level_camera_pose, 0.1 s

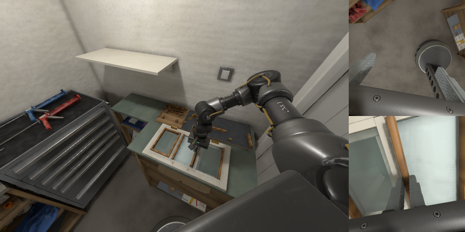R 132 621 370, -1 100 -2, -91 -1 41, 11. L -591 323 37, 0 100 0, 93 0 36, 110. Base. Head -21 43. Camera 681, 0 68 73, 100 0 0
R533655342499600498409499541011 L352581259500600500593500536110 B500500500 E500500

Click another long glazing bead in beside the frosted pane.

R534657342498600498409500542000 L352581260500600500593500536110
